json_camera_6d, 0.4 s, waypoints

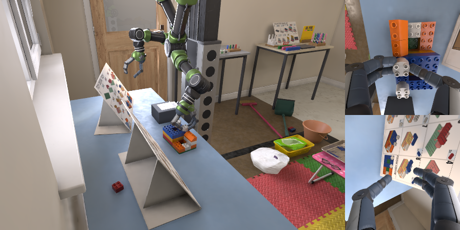R -260 -260 1443, -45 89 11, -77 -32 -56, 46, tips 0 -32 146, 12 31 147, -12 32 147. L 59 71 1122, 0 90 43, -92 17 -34, 23, tips 0 19 127, 12 -19 130, -12 -22 130. Base. Camera 660, 1 -88 -47
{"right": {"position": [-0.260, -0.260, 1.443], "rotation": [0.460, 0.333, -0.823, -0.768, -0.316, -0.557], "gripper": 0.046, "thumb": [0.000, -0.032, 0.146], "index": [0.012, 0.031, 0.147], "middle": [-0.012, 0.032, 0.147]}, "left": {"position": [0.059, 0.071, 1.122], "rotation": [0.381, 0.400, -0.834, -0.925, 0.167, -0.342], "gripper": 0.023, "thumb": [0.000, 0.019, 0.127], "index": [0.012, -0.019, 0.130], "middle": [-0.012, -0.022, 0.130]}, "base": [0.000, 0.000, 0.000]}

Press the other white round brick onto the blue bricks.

{"right": {"position": [-0.260, -0.260, 1.443], "rotation": [0.460, 0.333, -0.823, -0.768, -0.316, -0.557], "gripper": 0.046, "thumb": [0.000, -0.032, 0.146], "index": [0.012, 0.032, 0.147], "middle": [-0.012, 0.031, 0.147]}, "left": {"position": [0.058, 0.081, 1.129], "rotation": [0.381, 0.409, -0.829, -0.925, 0.166, -0.343], "gripper": 0.008, "thumb": [0.000, 0.007, 0.122], "index": [0.012, -0.010, 0.126], "middle": [-0.012, -0.010, 0.126]}, "base": [0.000, 0.000, 0.000]}
